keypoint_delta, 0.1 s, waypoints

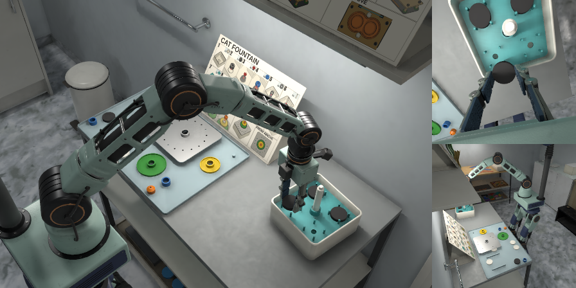R 208 1058 801, 0 100 1, 52 1 -85, 47. Base. Camera 1205, -1 72 69, 100 1 0

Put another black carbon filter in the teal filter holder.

R539500470506500492498500508 B500500500
